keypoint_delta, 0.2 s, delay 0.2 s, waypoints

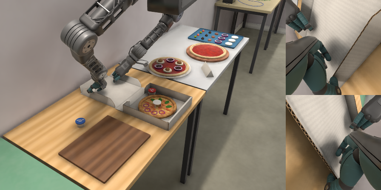R -153 807 1386, -45 82 36, -54 7 -84, 29, tips 15 16 107, 16 77 107, 6 43 74, -10 41 66. L -273 790 1214, -62 78 10, -52 -31 -80, 26, tips 14 -20 105, 16 -78 108, 6 -44 74, -10 -41 66. Base. Camera 811, 0 55 83, 100 0 0

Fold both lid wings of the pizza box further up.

R501505498503499507498501499t499500500i499510503m500501500r500500499 L487502478506507508512502517t503504500i500499500m500500500r500500500 B500500500
